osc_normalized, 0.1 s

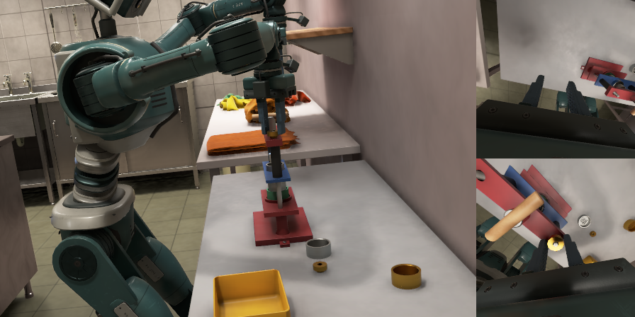R 384 -75 267, 0 0 -100, 84 -55 0, 30. L 436 292 366, 0 0 -100, 0 -100 0, 42. Base. Camera 320 -1334 496, -2 97 -22, 99 -1 -11

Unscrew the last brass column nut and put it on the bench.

[0.000, 0.000, 0.000, 0.000, 0.000, 0.000, 0.24, 0.000, 0.000, 0.000, 0.000, 0.000, 0.000, 0.23, 0.000, 0.000, 0.000]
